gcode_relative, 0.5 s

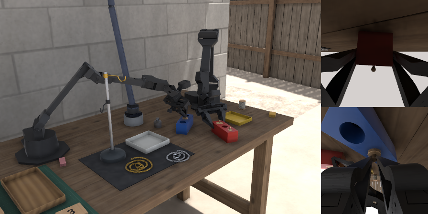R 218 166 68, -1 58 -82, -100 -8 -4, 7. L 348 260 31, 79 -21 -57, 26 97 -1, 52. Camera 1274 -670 570, -79 52 -32, 56 83 -3

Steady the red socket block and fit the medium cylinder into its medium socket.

T1 G91 G1 X30.1 Y-9.6 Z76.8 A2.2 B-0.4 C-5.4 S2.9
T2 G91 G1 X4.0 Y-31.4 Z0.2 A-0.5 B0.1 C-18.2 S48.2
